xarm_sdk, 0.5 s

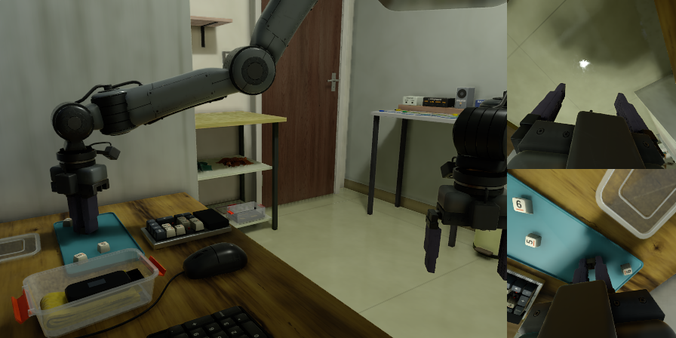R 308 -702 21, 0 0 -100, -2 -100 0, 17. L 321 -11 20, 0 0 -100, 0 -100 0, 94. Base. Camera 910 -208 308, -94 -23 -24, -23 97 -1
right.set_servo_cartesian([307.6, -701.5, 20.7, -179.8, -0.1, -1.2])
right.set_gripper_position(152)
left.set_servo_cartesian([320.6, -10.7, 19.6, 180.0, 0.0, 0.0])
left.set_gripper_position(850)
base.move(0.0, 0.0, 0.0)

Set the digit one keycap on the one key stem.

right.set_servo_cartesian([306.4, -695.0, 41.8, -179.8, -0.1, -4.8])
right.set_gripper_position(106)
left.set_servo_cartesian([320.7, -10.4, 19.2, 180.0, 0.0, 0.0])
base.move(0.1, -0.1, 0.0)
